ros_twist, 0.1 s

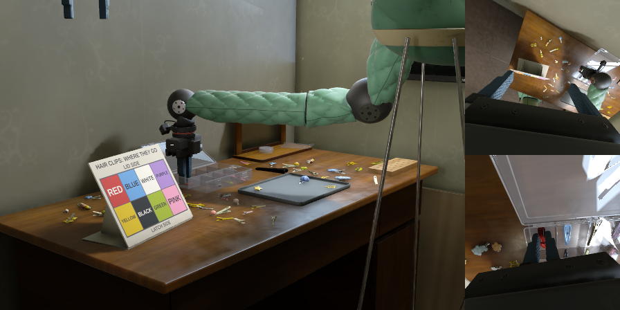R 800 -332 20, 0 0 -100, -9 -100 0, 12. L 849 -6 470, 0 0 -100, 0 -100 0, 110. Base. Camera -112 1153 450, 45 -87 -20, -89 -46 0

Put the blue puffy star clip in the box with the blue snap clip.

right_twist: {linear: {x: -0.037, y: -0.023, z: 0.136}, angular: {x: 0.01, y: 0.01, z: 0.04}}
right_gripper: {position: 0.012}
left_twist: {linear: {x: 0.000, y: 0.000, z: 0.000}, angular: {x: 0.00, y: 0.00, z: 0.00}}
left_gripper: {position: 0.110}
cmd_vel: {linear: {x: 0.000, y: 0.000}, angular: {z: 0.00}}
